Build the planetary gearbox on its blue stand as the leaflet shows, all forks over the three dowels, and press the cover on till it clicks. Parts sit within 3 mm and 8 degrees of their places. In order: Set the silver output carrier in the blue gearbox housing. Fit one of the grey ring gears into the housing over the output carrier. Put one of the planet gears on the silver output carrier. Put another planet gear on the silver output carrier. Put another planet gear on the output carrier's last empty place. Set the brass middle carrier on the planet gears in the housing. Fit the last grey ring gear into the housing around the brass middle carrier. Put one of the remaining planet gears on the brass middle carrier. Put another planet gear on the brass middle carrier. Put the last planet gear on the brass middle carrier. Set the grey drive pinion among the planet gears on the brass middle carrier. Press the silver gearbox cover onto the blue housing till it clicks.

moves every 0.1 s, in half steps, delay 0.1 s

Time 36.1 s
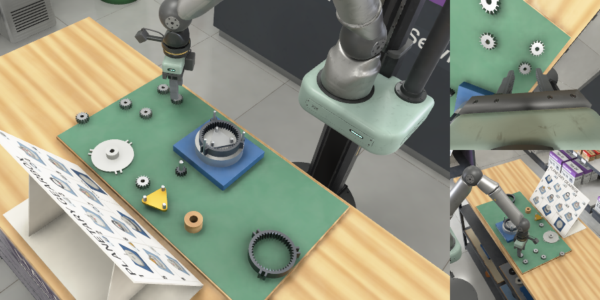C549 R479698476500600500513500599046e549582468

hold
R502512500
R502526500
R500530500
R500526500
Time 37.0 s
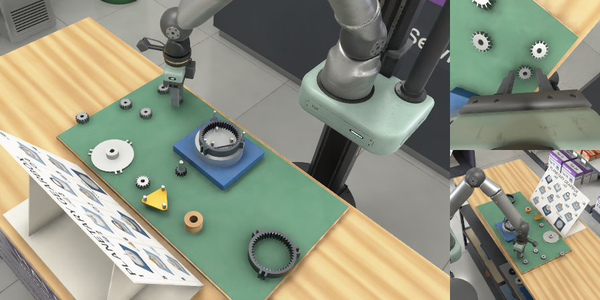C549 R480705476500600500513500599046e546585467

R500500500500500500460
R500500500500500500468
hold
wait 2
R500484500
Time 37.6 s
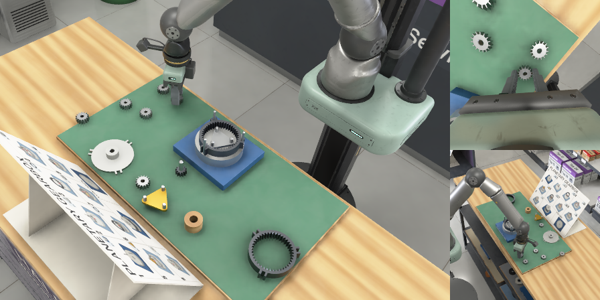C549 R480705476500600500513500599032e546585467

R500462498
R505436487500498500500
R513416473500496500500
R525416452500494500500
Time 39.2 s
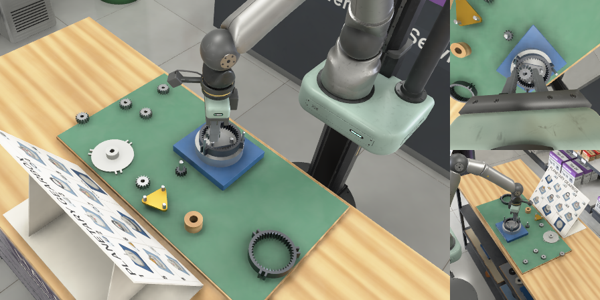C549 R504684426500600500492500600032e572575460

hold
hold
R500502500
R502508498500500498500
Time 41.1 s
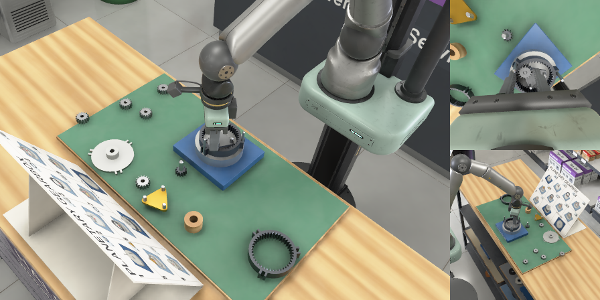C549 R504689425500600500492500600039e570577457

R496462502
R487436511
R473420523500500500507
R453424541
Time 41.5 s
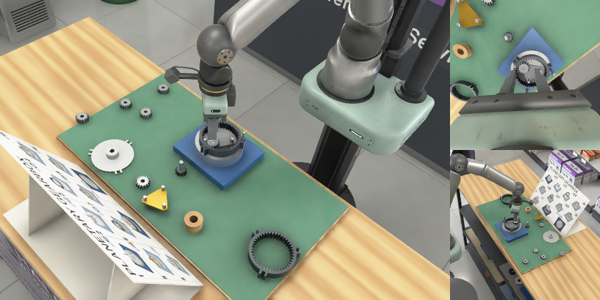C549 R502678427500600500492500600040e572575460

R436442553
R425468562500498500500
R420488568
R416504569
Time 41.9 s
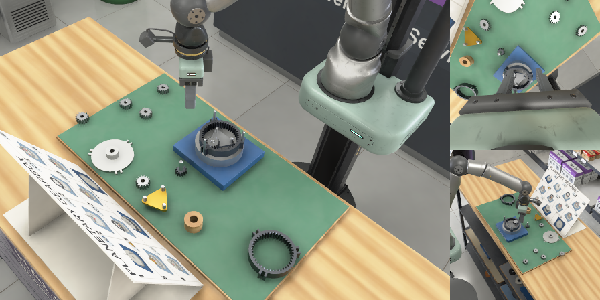C549 R487668439500600500491500600046e568574465

R418516568
R423534564
R429554559
R443574548
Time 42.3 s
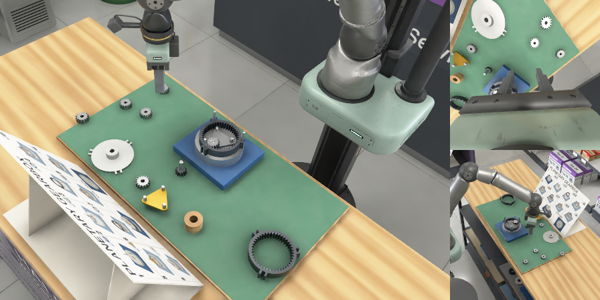C549 R470673454500600500491500600046e555580465

R458586536
R473584523
R487576513e467532486
R495556506
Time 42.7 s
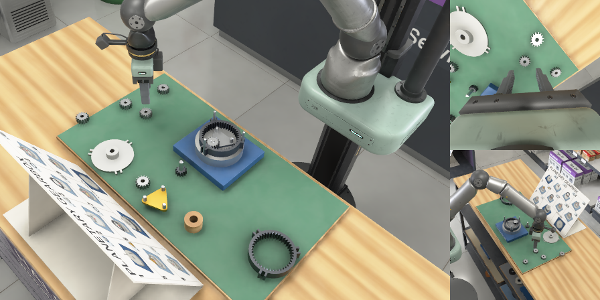C549 R461691461500600500491500600046e542589464

R498536502
R498516500
R500506500
hold
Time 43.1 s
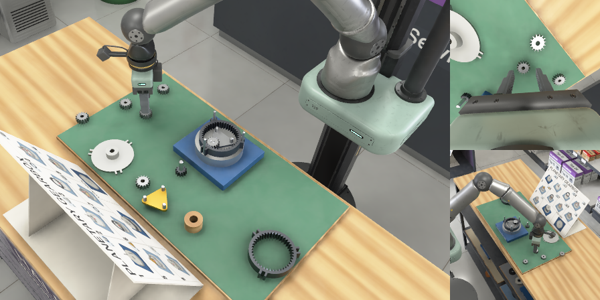C549 R461698461500600500491500600046e538593462

hold
hold
R498512496
R496526496
R496530496
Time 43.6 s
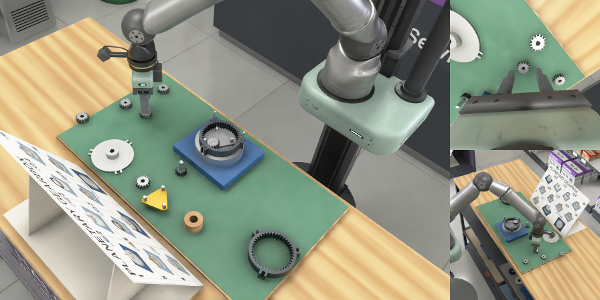C549 R461699461500600500491500600046e538593462

R498526498500500502500
R500516498
R500506500
hold
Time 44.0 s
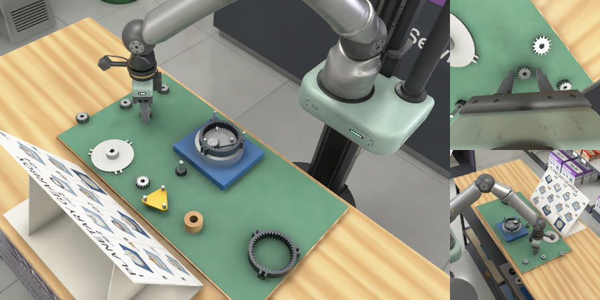C549 R460704461499600500491500600046e536596461

hold
R500500498500500500460
R500500498500500500460
R500500500500500500460
R500500500500500500490
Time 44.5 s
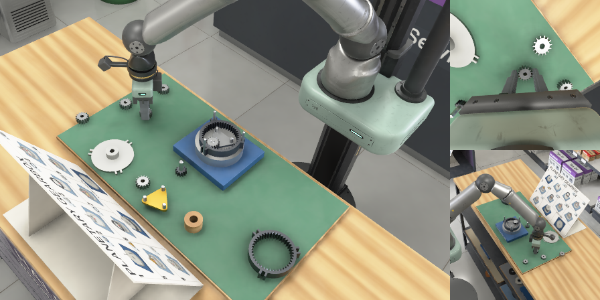C549 R460705460499600500491500600032e536596461

R500500500500500500490
R500500500500500500490
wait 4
R500486500
R502466498
R513440493
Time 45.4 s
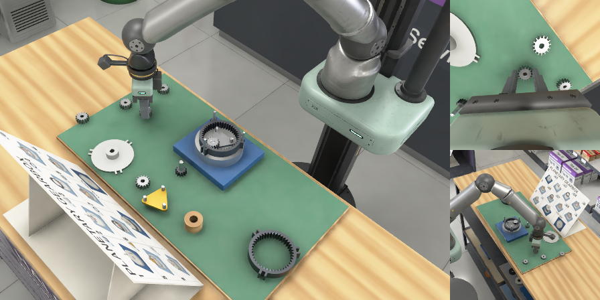C549 R460702460499600500491500600032e536595461

R524422486
R543420476
R560432464
R573448458
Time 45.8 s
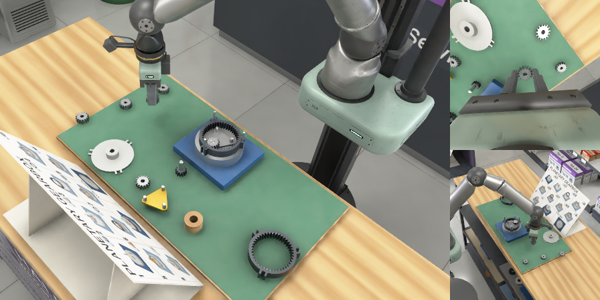C549 R468686456499600500491500600032e546587462

R579462454
R584472451
R586480449500500498500
R586490449
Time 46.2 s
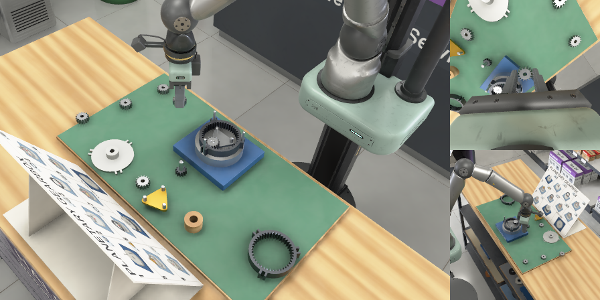C549 R486678446499600500491500600032e562577464

R588496449
R588500449
R584506449
R569518457
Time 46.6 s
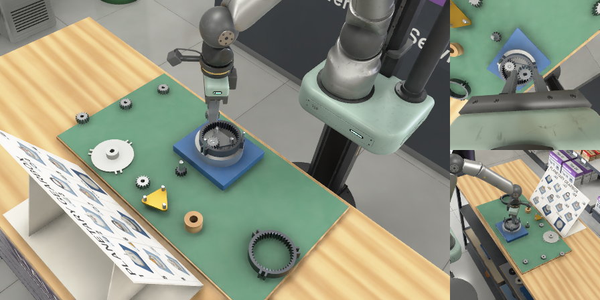C549 R507678433499600500491500600032e576571467

R554528470
R530530483
R509526493
R500516498
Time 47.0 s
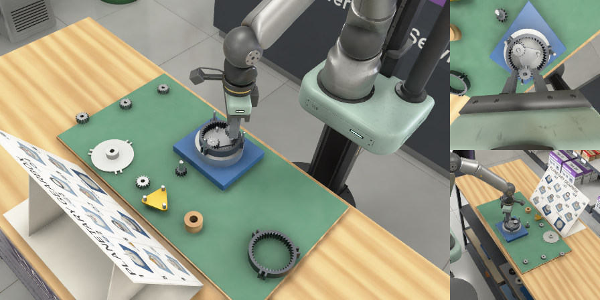C549 R515684429500600500491500600032e578571466

R500506500500502500500
hold
hold
hold
R500502500
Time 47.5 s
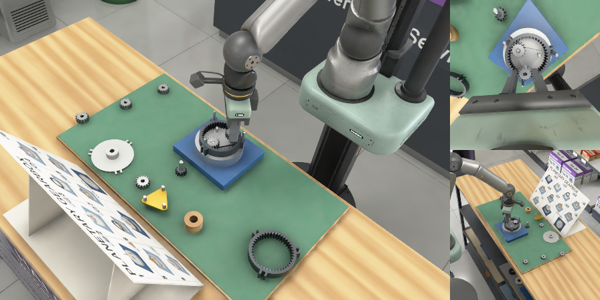C549 R515685429500600500492500600032e577572465

R498508500500498498500
R498512502
R500512502
R502510500
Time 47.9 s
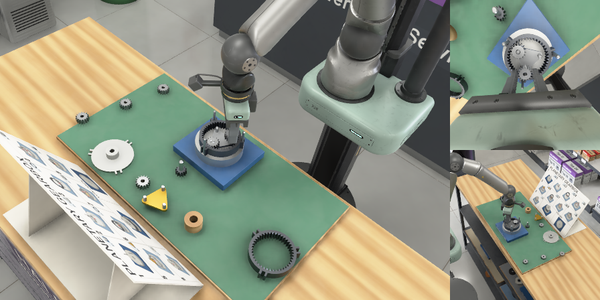C549 R515687429501600500491500600032e576572464

R500510500
R500508500
hold
hold
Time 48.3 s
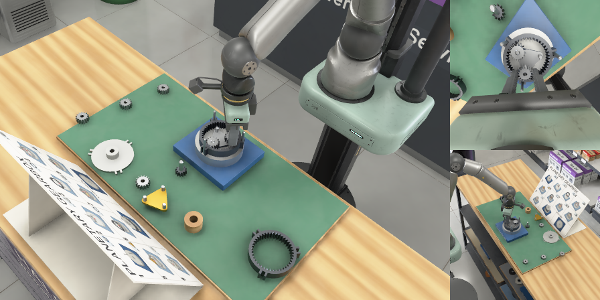C549 R515689429501600500491500600032e575573463

R500500500500500500510
R500500500500500500507
hold
hold
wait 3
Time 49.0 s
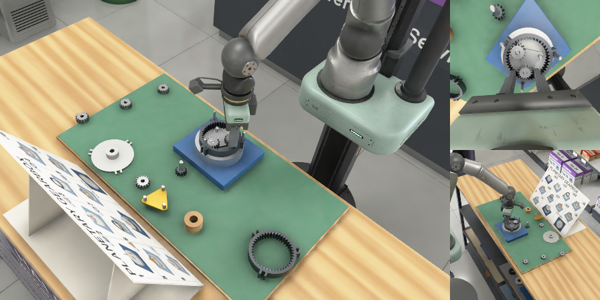C549 R515689429501600500491500600039e575573463

hold
R492490497500498500500
R481482492500494500507
R456484479498482500500e484514480
R429490466500472500500
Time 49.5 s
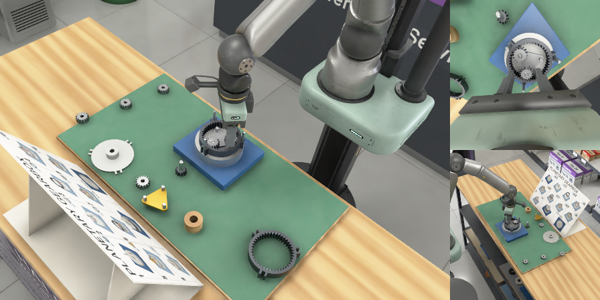C549 R512686427501600500487500599046e575573463

R412494458500466500500
R406498456500464500500
R404504456500464502500
R406510456500462502500
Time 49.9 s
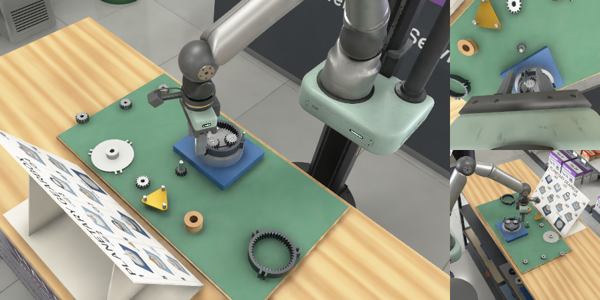C549 R490686417501600500458500591046e560584452

R406516456500462502500
R408524456498466500500
R421536463498470500500
R440542474500476502500
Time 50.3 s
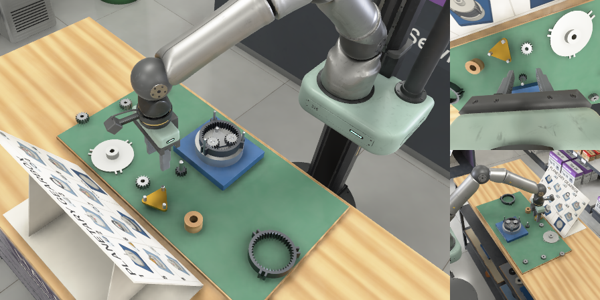C549 R472690408501600500438500578046e548595447

R466540482500486502500
R485532492
R494518499
hold
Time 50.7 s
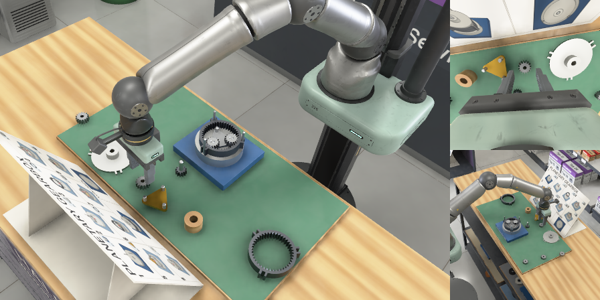C549 R465698405500600500431500572046e539605444

hold
hold
R500514498
R500526498
R502530500
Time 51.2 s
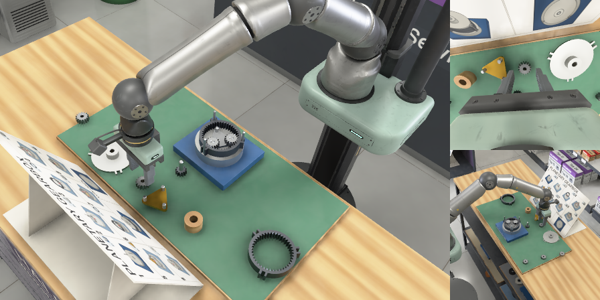C549 R465699405500600500431500572046e539606443

R502526500
R500518500
hold
R500500500
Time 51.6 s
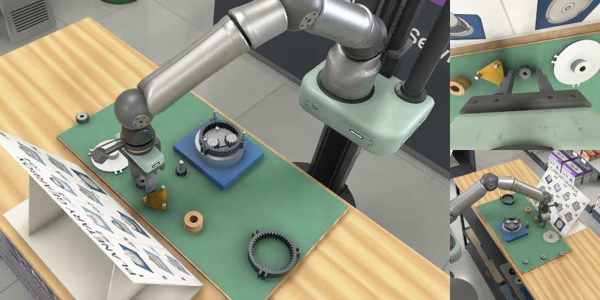C549 R465705405500600500431500573046e538608443

R500500498500498500460
R500500500500498500460
R500500500500500500462
hold
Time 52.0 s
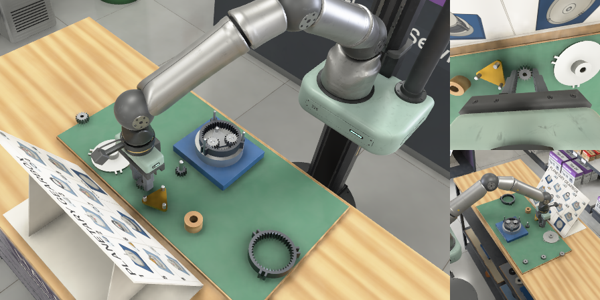C549 R465705405500600500431500572032e538608443

hold
hold
R500484500
R502464502
R509438507500498500500
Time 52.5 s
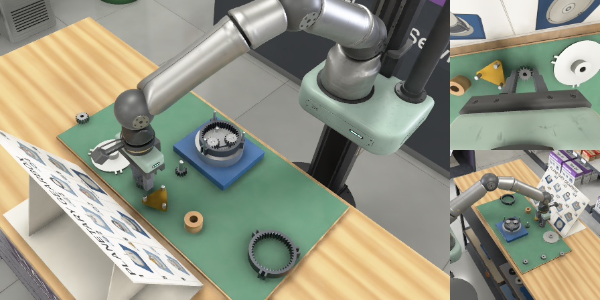C549 R465704405500600500431500572032e538607443

R520418516500494500500
R539416530500490500500
R556428542500486500500
R567444549500484498500
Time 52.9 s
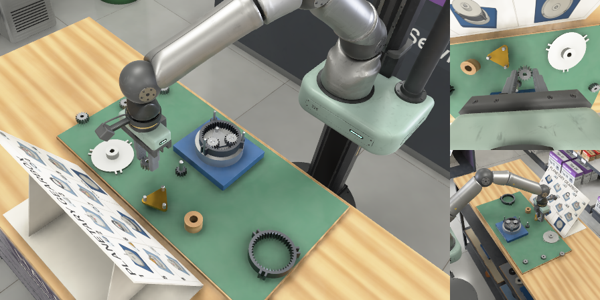C549 R472686410500600500427500568032e548592451

R574460558502482498500
R580476561500480500500
R584486561500478500500
R582494563502478498500
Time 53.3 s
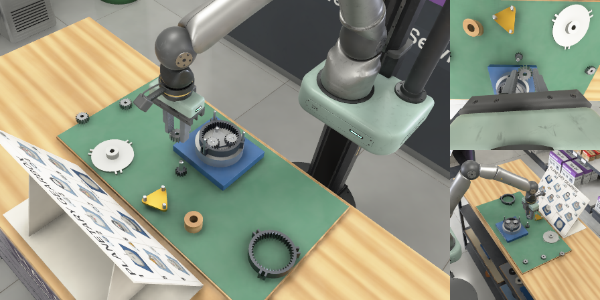C549 R486678421499600499419500558032e558581460

R578504561502480498500
R567518551500482498500
R550530538500486498500
R526532521
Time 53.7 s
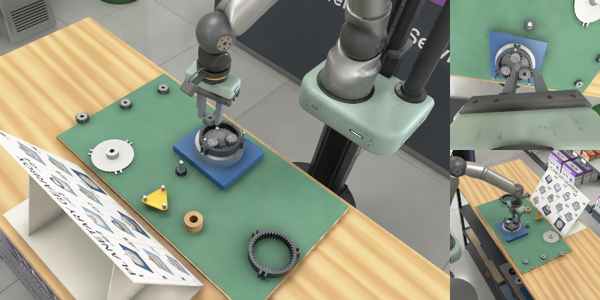C549 R503679434500600500411500545032e570572471

R509526507500498500500
R502516500
hold
hold
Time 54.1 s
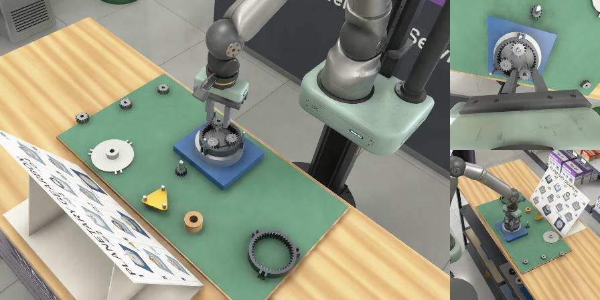C549 R507685437500600500409500542032e570572471

hold
R498504500502502500500
R498508500502504500500
R498510500500504500500
R500510500
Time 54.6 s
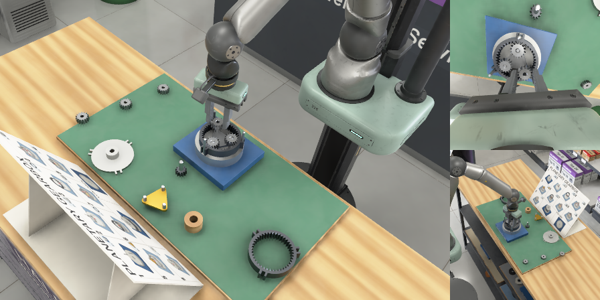C549 R506686437500600501410500543032e569572470

R500512500
R500512500
hold
R500502500
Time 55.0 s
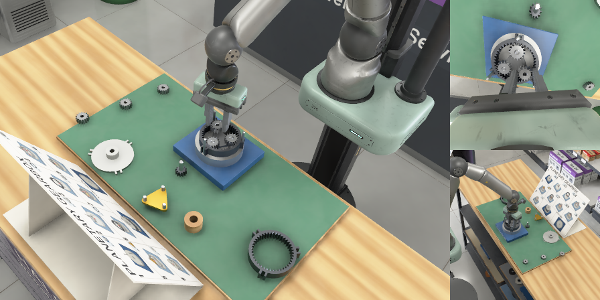C549 R506689437500600500410500544032e568573469

hold
hold
hold
R500500500500500500510
R500500500500500500507
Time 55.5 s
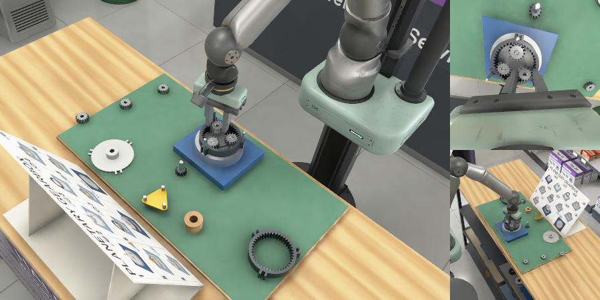C549 R506689437500600500410500544037e568573469

hold
hold
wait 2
R497492494e503500490
R488484483500500500529e501502486
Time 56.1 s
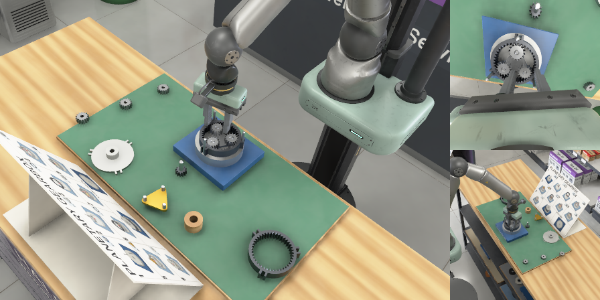C549 R506689437500600500410500544039e568573469

R470484457500498500500e484514476
R455488435
R444494420500496500500
R441498413500494500500
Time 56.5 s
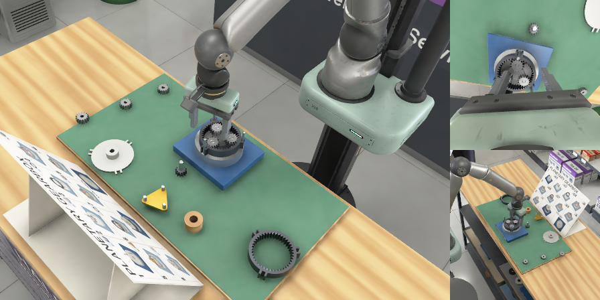C549 R500686428500600500410500543068e565576464

R439502413
R441504411500496500500
R441506413498496502500
R441512415498496502500
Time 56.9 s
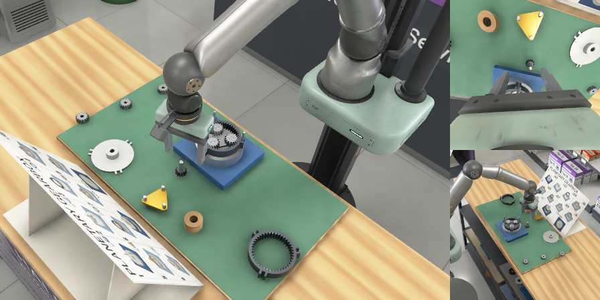C549 R487686408501600501408500540068e554587452

R448518426
R458524437498496502500
R472526459
R484524478
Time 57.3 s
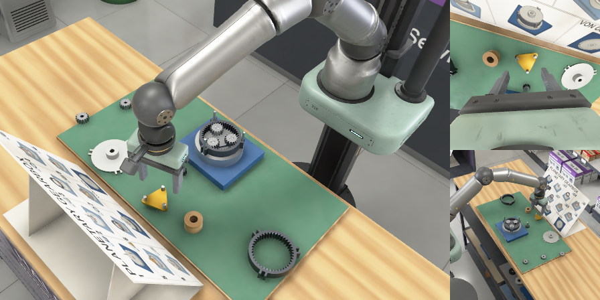C549 R475690390500600500407500537068e544604441

R495514493500500500500
hold
R500500500
hold
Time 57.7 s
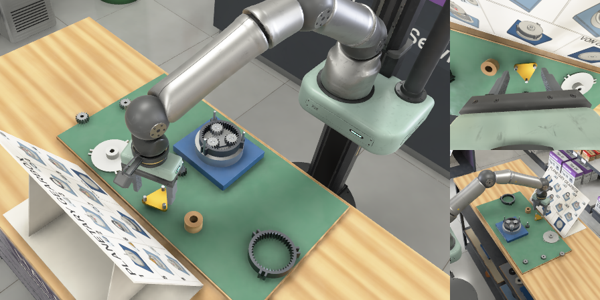C549 R474693389500600500407500537068e543605440

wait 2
R500508502
R500518502
R498528502
R498532502
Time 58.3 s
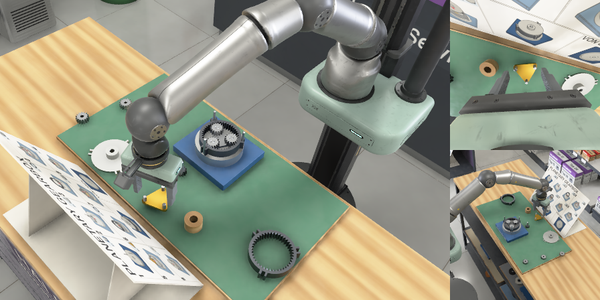C549 R474696389500600500407500537068e542607439

R500528502
R500520500
R500510500
R500504500
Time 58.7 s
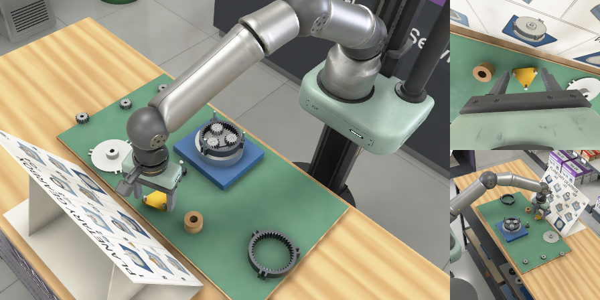C549 R474701389500600500407500537068e541608439

hold
R500500500500500500460
R500500500500500500460
R500500500500500500460
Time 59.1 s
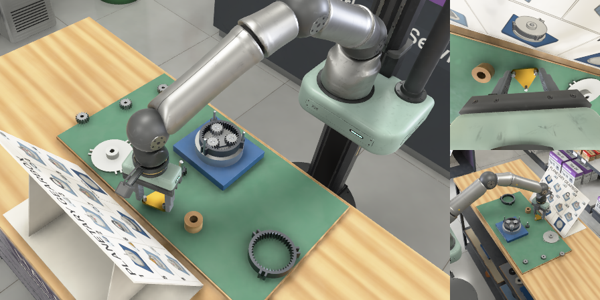C549 R474701389500600500407500537054e541608439

R500500500500500500490
R500500500500500500490
R500500500500500500490
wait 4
R500484500
R502466502500498500500
R505438507500496500500
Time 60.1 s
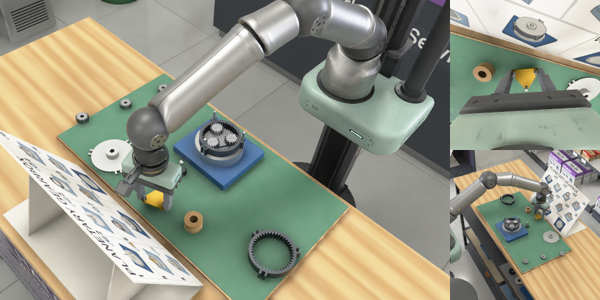C549 R474699389500600500407500537054e541608439

R513416513500492500500
R525410527500486500500
R538418540500480500500
R549432551500472500500
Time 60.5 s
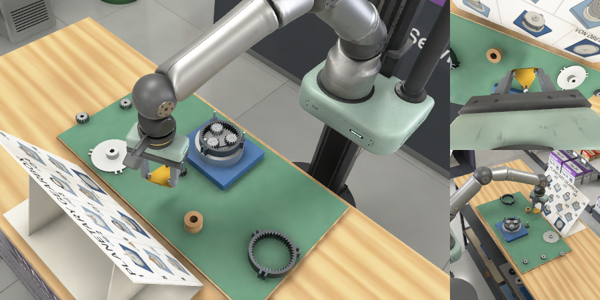C549 R478682394500600500404500529054e546598444

R556448560500466500500
R559466565502464498500e553440550
R561478565502466498500
R562488563500466498500
